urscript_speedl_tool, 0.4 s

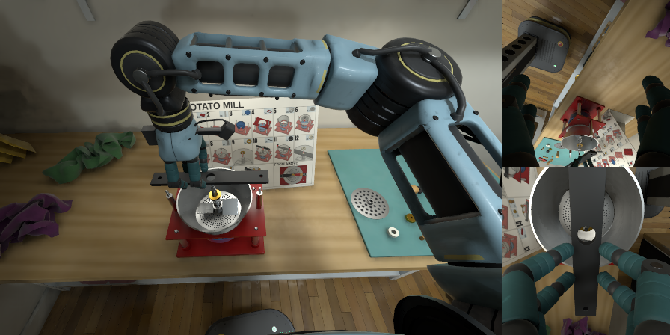R -117 314 250, 1 100 0, 5 0 -100, 25, tips 19 -20 130, 19 21 131, -19 20 131, -19 -21 130. L -496 249 37, 21 97 12, -51 0 86, 112, tips 19 66 131, 19 -66 131, -19 -66 131, -19 66 131. Base. Camera 1411, 0 76 65, 100 0 0

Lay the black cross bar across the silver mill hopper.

speedl(in_tool([-0.004, -0.001, 0.036, 0.00, 0.00, -0.02]), a=5) # right
rq_move(232) # right
set_thumb([0.000, 0.000, 0.000]) # right
set_index([0.000, 0.000, 0.000]) # right
set_middle([0.000, 0.000, 0.000]) # right
set_ring([0.000, 0.000, 0.000]) # right
speedl(in_tool([0.000, 0.000, 0.000, 0.00, 0.00, 0.00]), a=5) # left
rq_move(0) # left
set_thumb([0.000, 0.000, 0.000]) # left
set_index([0.000, 0.000, 0.000]) # left
set_middle([0.000, 0.000, 0.000]) # left
set_ring([0.000, 0.000, 0.000]) # left
set_base([0.000, 0.000, 0.000])
